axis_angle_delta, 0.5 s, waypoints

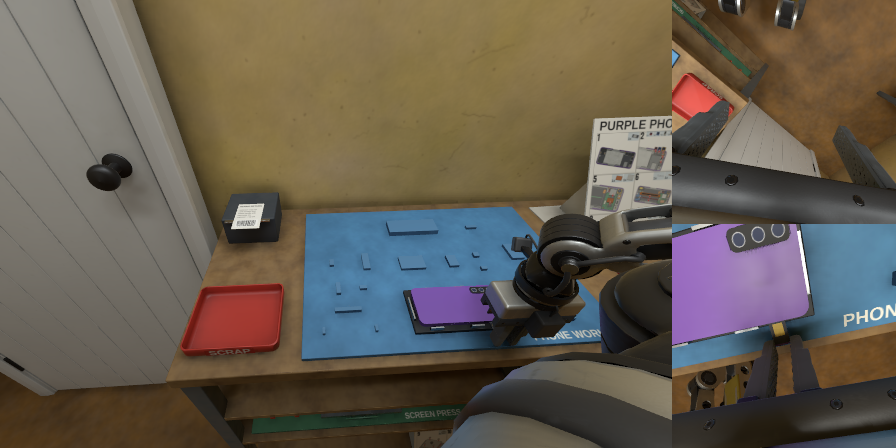R 151 -418 33, 0 0 -100, -53 -85 0, 15. L 300 150 305, 0 0 -100, 0 100 0, 110. Base. Head -35 39. Camera 110 -49 477, 63 -44 -64, -57 -82 0

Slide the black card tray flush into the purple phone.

right position: 0.5 -0.3 0.0; gripper: 1.1
left position: 0.0 0.0 0.0
head: 0.1 0.0
